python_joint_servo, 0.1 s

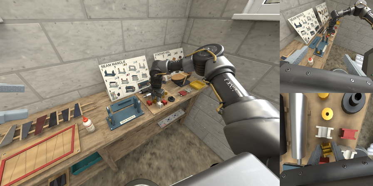R joints 105 26 -126 84 -66 9 22, 608 -302 855, 8 -12 -99, -82 -57 0, 35. L joints 168 73 -126 142 -34 23 -56, 375 212 1217, 42 -75 -51, -88 -47 -3, 110. Torso joints 672. Base. Head -17 40. Camera 131 -25 1377, 73 -22 -65, -29 -96 0
right.servo_j([1.831, 0.455, -2.194, 1.461, -1.147, 0.157, 0.379])
right.gripper.move(0.035)
left.servo_j([2.925, 1.268, -2.207, 2.470, -0.591, 0.396, -0.973])
left.gripper.move(0.110)
torso.move(0.672)
base.move(0.000, 0.000, 0.000)
head.move(-0.297, 0.702)

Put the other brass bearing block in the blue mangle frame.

right.servo_j([1.831, 0.453, -2.194, 1.460, -1.147, 0.157, 0.380])
right.gripper.move(0.000)
head.move(-0.299, 0.705)
